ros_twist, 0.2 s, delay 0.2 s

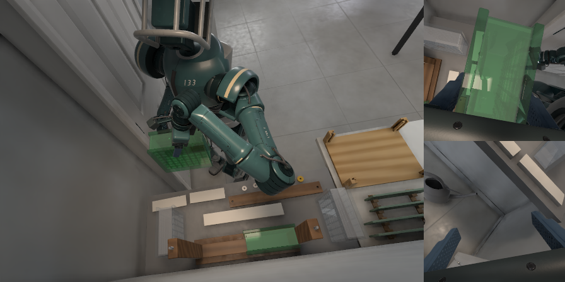R 293 -73 46, 42 60 -68, 83 5 56, 110. L 311 134 455, 28 -31 -91, -74 -68 0, 80. Base. Camera 451 522 1076, -29 -40 -87, -60 78 -16

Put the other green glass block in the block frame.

right_twist: {linear: {x: 0.000, y: 0.000, z: 0.000}, angular: {x: 0.00, y: 0.00, z: 0.00}}
right_gripper: {position: 0.110}
left_twist: {linear: {x: 0.056, y: 0.210, z: -0.043}, angular: {x: -0.01, y: -0.01, z: -0.12}}
left_gripper: {position: 0.067}
cmd_vel: {linear: {x: 0.000, y: 0.000}, angular: {z: 0.00}}
